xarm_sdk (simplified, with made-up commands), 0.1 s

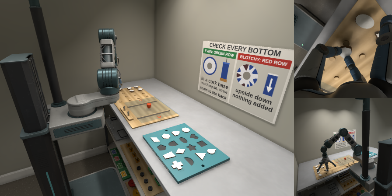R 353 381 64, 0 0 -100, 100 -9 0, 16, tips 0 -17 158, 112 0 148, 0 18 158, -112 0 148. Base. Camera 25 -924 558, 39 83 -40, 90 -43 -1
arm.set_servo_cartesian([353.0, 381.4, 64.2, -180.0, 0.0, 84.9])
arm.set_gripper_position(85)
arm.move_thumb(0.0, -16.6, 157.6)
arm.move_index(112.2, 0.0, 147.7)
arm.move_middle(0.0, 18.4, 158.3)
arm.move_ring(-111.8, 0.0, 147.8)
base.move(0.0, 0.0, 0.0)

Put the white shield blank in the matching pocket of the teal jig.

arm.set_servo_cartesian([353.0, 381.4, 67.8, -179.9, 0.1, 84.9])
arm.set_gripper_position(6)
arm.move_thumb(0.0, -11.6, 155.5)
arm.move_index(106.8, 0.0, 151.2)
arm.move_middle(0.0, 9.4, 154.4)
arm.move_ring(-104.8, 0.0, 152.3)
